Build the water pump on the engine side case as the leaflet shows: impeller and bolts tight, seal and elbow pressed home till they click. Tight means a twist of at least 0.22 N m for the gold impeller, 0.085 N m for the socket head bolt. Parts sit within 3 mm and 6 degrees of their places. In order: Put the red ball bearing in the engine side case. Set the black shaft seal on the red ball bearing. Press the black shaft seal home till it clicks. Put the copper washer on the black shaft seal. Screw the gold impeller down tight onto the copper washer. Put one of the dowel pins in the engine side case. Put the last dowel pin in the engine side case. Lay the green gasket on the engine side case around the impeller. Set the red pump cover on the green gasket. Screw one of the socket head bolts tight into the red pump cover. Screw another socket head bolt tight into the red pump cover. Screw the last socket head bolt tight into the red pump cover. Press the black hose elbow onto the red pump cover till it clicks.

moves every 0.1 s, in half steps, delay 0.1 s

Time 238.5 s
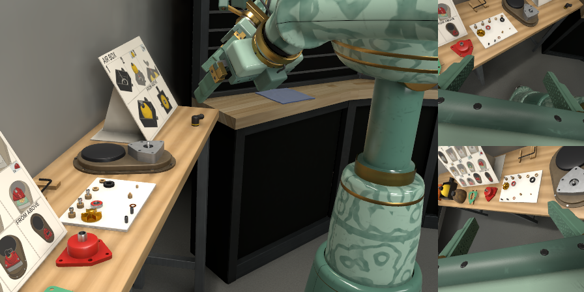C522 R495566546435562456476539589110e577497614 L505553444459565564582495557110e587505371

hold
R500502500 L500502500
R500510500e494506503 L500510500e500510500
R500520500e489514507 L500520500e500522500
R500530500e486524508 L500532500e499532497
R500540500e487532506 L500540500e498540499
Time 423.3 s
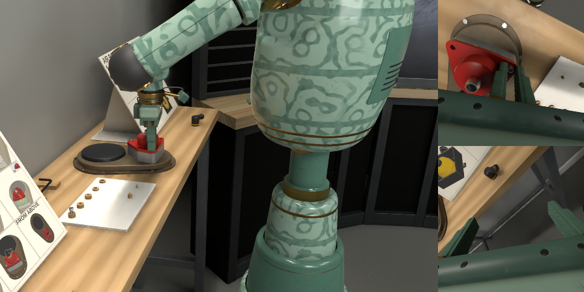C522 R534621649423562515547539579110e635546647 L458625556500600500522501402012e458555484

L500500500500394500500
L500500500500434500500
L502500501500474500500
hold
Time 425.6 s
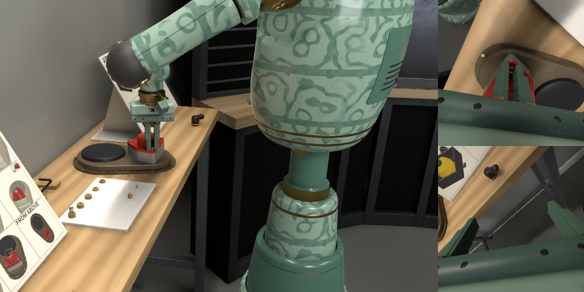C522 R534621649423562515547539579110e635546647 L458626556499600501400499498009e457553485

L499498497498614499500
L498498496498614499500
L498498496499614502500
L497498498499616502500
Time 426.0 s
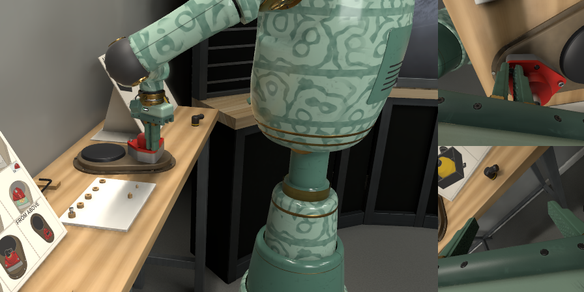C522 R534621649423562515547539579110e635546647 L458626556500600500430500572009e456552486

L497498498499614502500
L497498498500614500500
L497498498500614500500
L497498498500614500500
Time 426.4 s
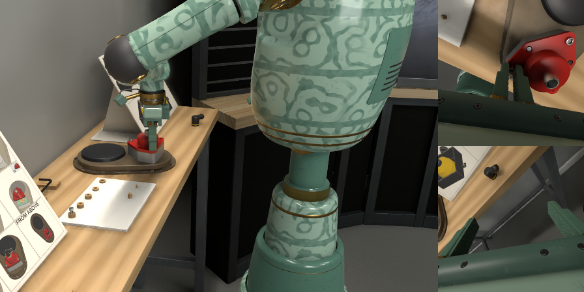C522 R534621649423562515547539579110e635546647 L458626556500600500506500600009e455551486

L497498498502614501500
L497498498502614501500
L498498499499616502500
L498498499499614502500
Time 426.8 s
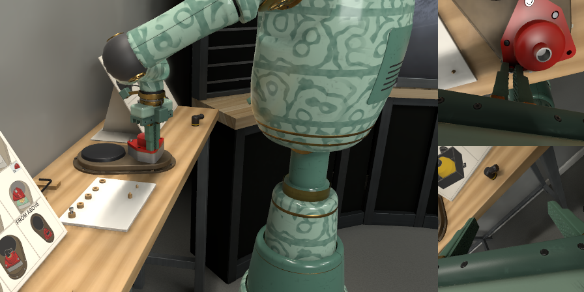C522 R534621649423562515547539579110e635546647 L458626556500600501578500563009e455550486

L498498499500614500500
L498498499500612500500
L498498499500606500510
L498498499500568500503
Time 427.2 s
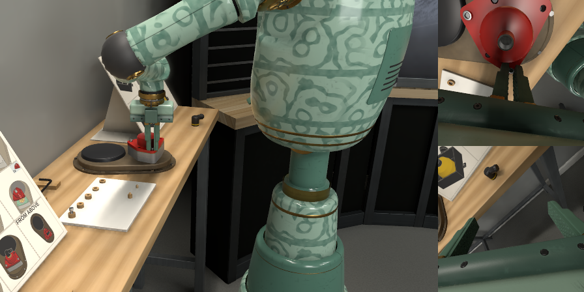C522 R534621649423562515547539579110e635546647 L458626556499600500599501486009e454549486

L500500500500518500500
L500500500500458500500
L500500500500412500500
L500500500500390500500
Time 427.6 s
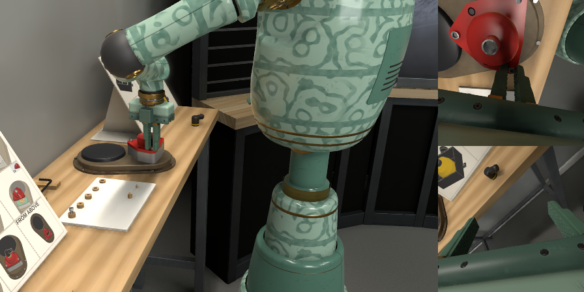C522 R534621649423562515547539579110e635546647 L458626556499600500599501486012e454549486

L500500500500384500500
L500498500502386501500
L500498500502386501500
L500500500500386500500
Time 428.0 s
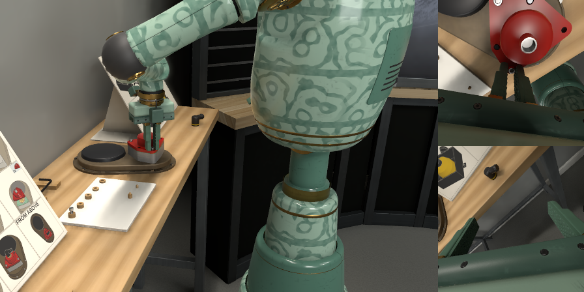C522 R534621649423562515547539579110e635546647 L458626556500600501577500564012e455550486

L500500500500386500500
L500500500499386502500
L500498500500386500500
L500498500500386500500
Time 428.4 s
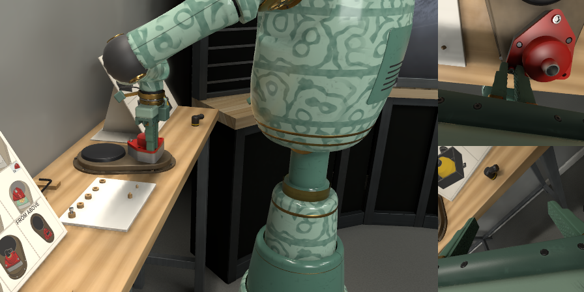C522 R534621649423562515547539579110e635546647 L458626556499600500505500600012e455551486

L501498498500386500500
L501500498500386500500
L500500500500386500500
L500500500500386500500
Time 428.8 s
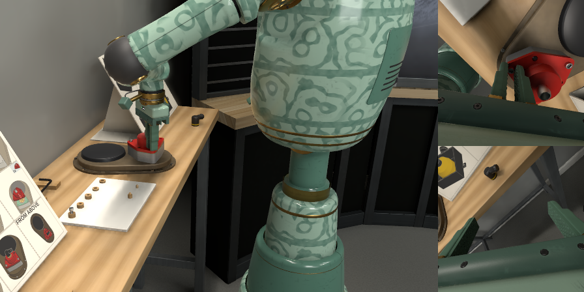C522 R534621649423562515547539579110e635546647 L458626556499600501430499571012e456552485

L500500500500386500500
L500498500500386500500
L500498500500386500500
L500498500500386500500
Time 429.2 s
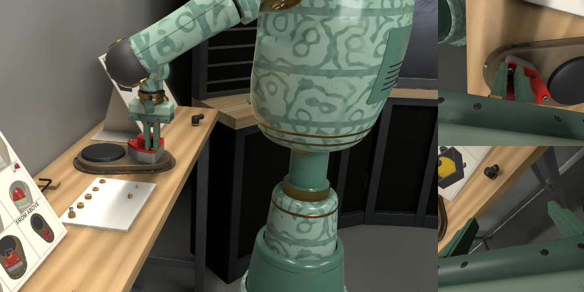C522 R534621649423562515547539579110e635546647 L458625556499600500400499496012e457553485

L500500500500386500500
L500500500500386500500
L500500500500386500500
L500498500502384501500
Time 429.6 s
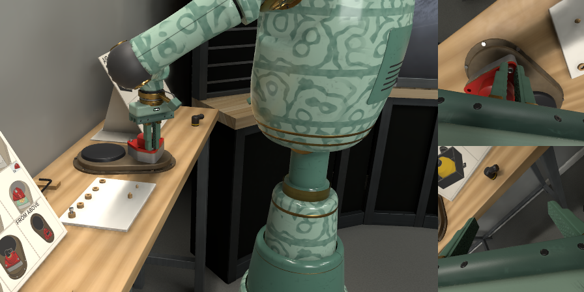C522 R534621649423562515547539579110e635546647 L458625556500600500435500424012e457554485

L500498500502386501500
L501500498500388500500
L501500498500386500500
L500500500500384500500
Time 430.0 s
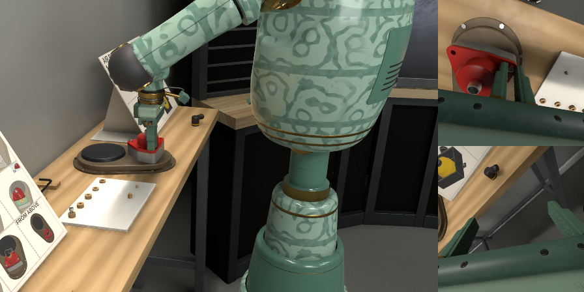C522 R534621649423562515547539579110e635546647 L458625556499600500511500401012e458555484

L500498500500392500500
L502498501500432500500
L502500501500474500500
L500500500
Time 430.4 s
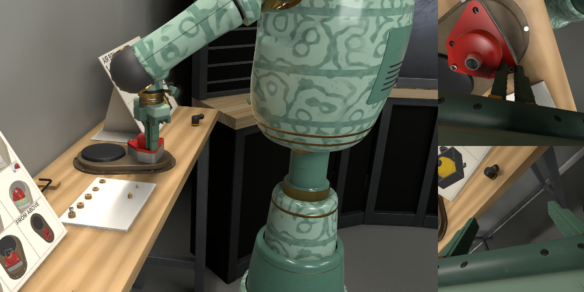C522 R534621649423562515547539579110e635546647 L458625556499600500567501426012e459556485

L501500498500500500488
hold
L500500500
hold
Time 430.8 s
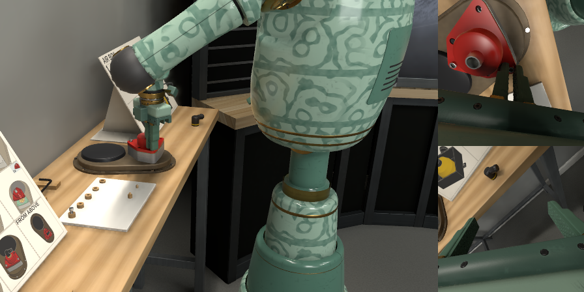C522 R534621649423562515547539579110e635546647 L458625556499600500567501426008e459556484

hold
hold
L500500500500544500500
L500500500500586500500
L500500500500606500500
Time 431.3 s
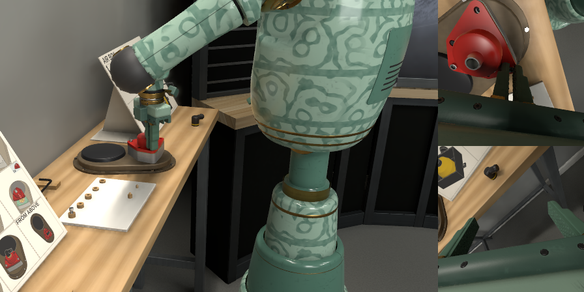C522 R534621649423562515547539579110e635546647 L458625556499600500551501414007e458555485

L500500500500606500500
L501500498500606500500
L501500498500604500500
L501500498498606499500
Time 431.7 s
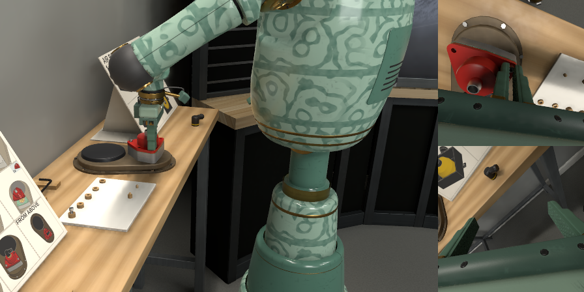C522 R534621649423562515547539579110e635546647 L458625556499600501477501403007e458554485

L499500497498606499500
L499500497500606500500
L499500497500606500500
L499500497499606502500
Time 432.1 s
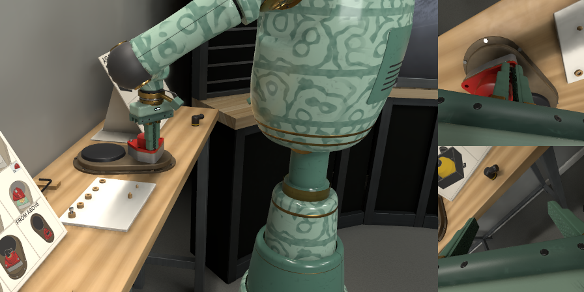C522 R534621649423562515547539579110e635546647 L458625556500600501415500447007e457553485

L499500497499604502500
L499500497499594502500
L499500497499582502500
L498500496499574502500
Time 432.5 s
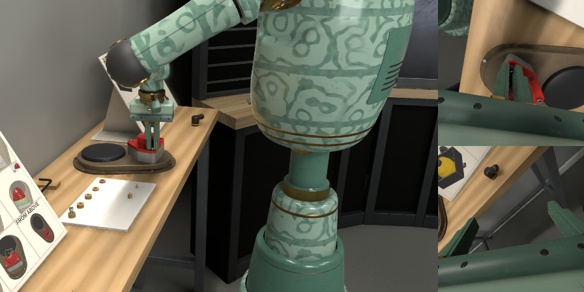C522 R534621649423562515547539579110e635546647 L458625556499600501401499515007e456552485

L498500496498574499500
L498500496498572499500
L498500496499572502500
L498500496499574502500
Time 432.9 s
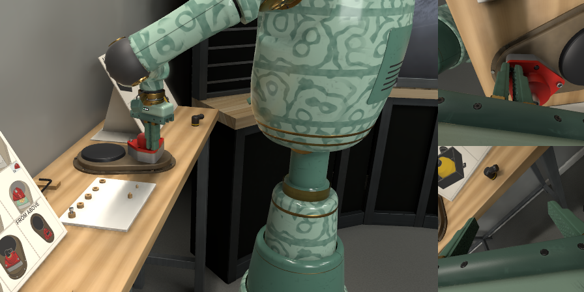C522 R534621649423562515547539579110e635546647 L458625556500600501422500563007e456552485

L498500496499574502500
L497500498499574502500
L497500498500572500500
L497500498500572500500
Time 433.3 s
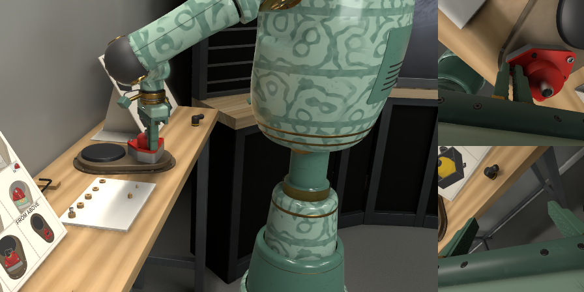C522 R534621649423562515547539579110e635546647 L458625556500600501466499594007e456551486

L497500498499574502500
L497500498499576502500
L497500498499572502500
L497500498500554500500
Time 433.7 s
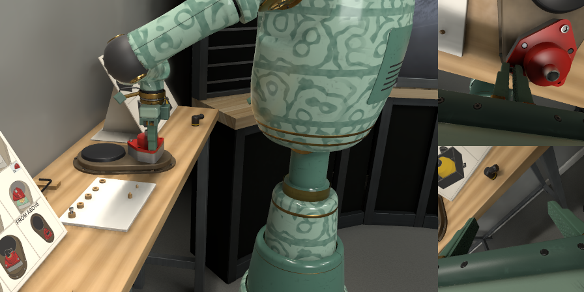C522 R534621649423562515547539579110e635546647 L458625556500600500519500598007e455550486

L500500500500486500500
hold
hold
hold
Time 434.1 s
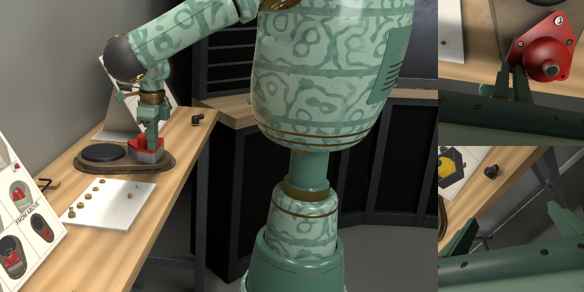C522 R534621649423562515547539579110e635546647 L458625556500600500519500598007e455550486

hold
L500500500500524500500
L500500500500546500500
L500500500500538500500
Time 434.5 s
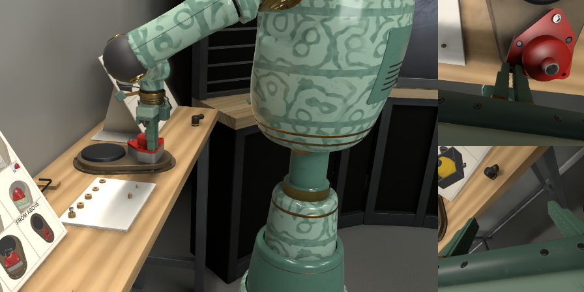C522 R534621649423562515547539579110e635546647 L458625556500600500534500594008e455550486

hold
hold
hold
L501500498500502500510
L501500498500502500504
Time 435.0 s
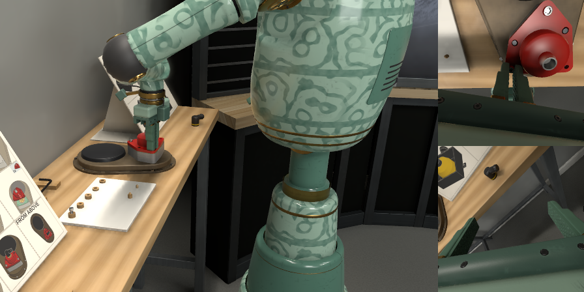C522 R534621649423562515547539579110e635546647 L458625556500600500540500592008e455550486

hold
hold
hold
hold
L498468499500498500500
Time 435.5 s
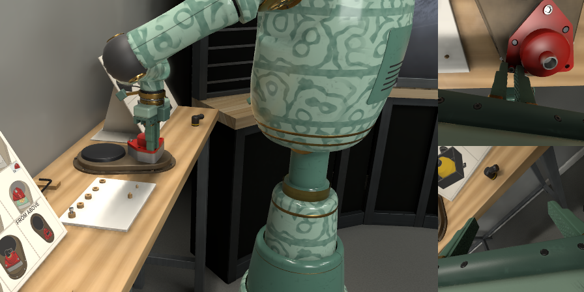C522 R534621649423562515547539579110e635546647 L458626556500600500541500591012e455550486

L495438493500492500510
L482434464500468500500
L467452434500444500500
L454478413500430500500
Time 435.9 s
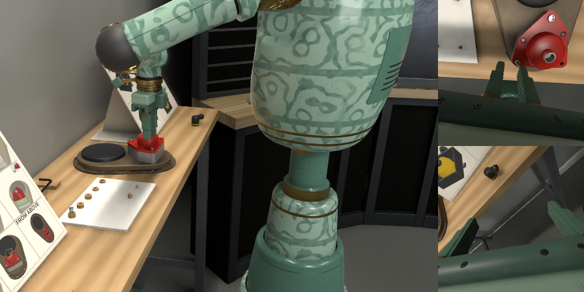C522 R534621649423562515547539579110e635546647 L454614549499600501520500598022e453543478

L450500403501428498500
L451514402498428499500
L451516402498428499500
L452516404500430500500
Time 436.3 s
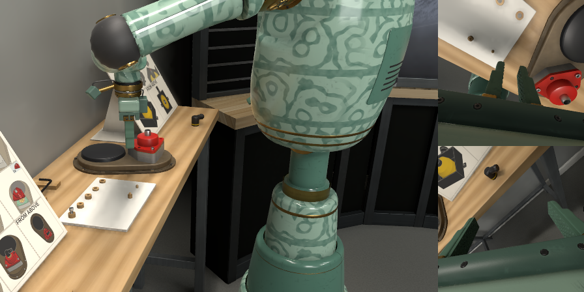C522 R534621649423562515547539579110e635546647 L444616529500600500469500595022e456538461

L448516402500428500500
L448518402500428500500
L450516403500430500500
L450516403499430502500
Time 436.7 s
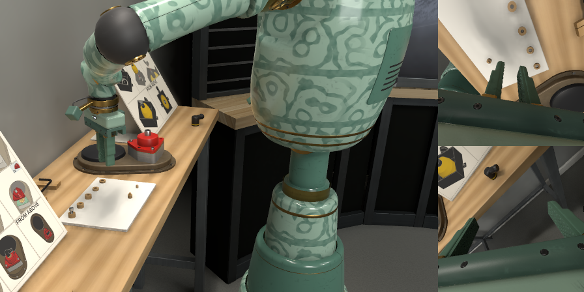C522 R534621649423562515547539579110e635546647 L434619508500600501425499567022e462533449

L450518403499430502500
L453526410500432500500
L457532419500436500500
L472536444500458500500
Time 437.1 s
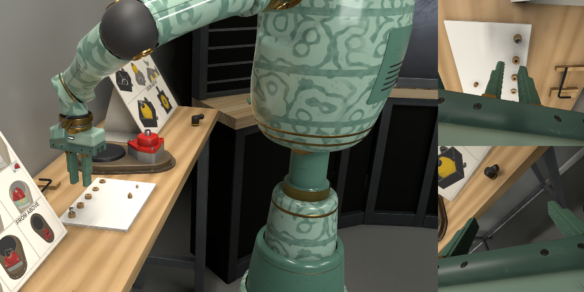C522 R534621649423562515547539579110e635546647 L424625489500600501403500523022e465530444

L487534471500478500500
L496522491
hold
hold
